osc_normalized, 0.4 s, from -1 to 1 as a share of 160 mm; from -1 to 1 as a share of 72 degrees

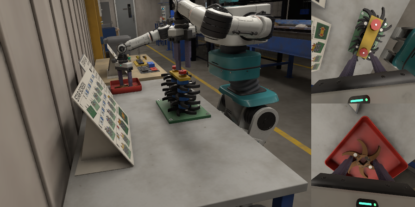R 576 -456 818, 0 0 -100, 59 -81 0, 80. L 338 108 1037, 0 0 -100, -86 -51 0, 52. Base. Camera 657 1160 1272, -16 -92 -35, -98 20 -8

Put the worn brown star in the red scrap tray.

[0.000, 0.000, 0.000, 0.000, 0.000, 0.000, -0.10, -0.091, 0.530, 0.077, -0.004, 0.001, 0.418, -0.88, 0.000, 0.000, 0.000]
